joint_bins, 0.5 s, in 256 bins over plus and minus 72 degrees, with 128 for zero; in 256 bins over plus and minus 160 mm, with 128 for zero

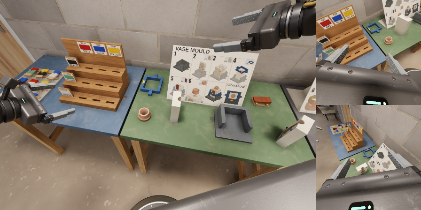R joints -4 108 30 139 -38 -3 -70, 475 -311 464, 76 45 -47, 61 -75 27, 110. L joints 48 60 -34 129 -57 -15 -111, 530 226 278, 60 -62 -51, -80 -48 -36, 110. Torso joints 740. Base. Camera 124 -19 651, 61 -15 -77, -24 -97 0

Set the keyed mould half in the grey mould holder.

127 137 124 114 119 136 147 185 128 128 128 128 128 128 128 255 128 128 128 128
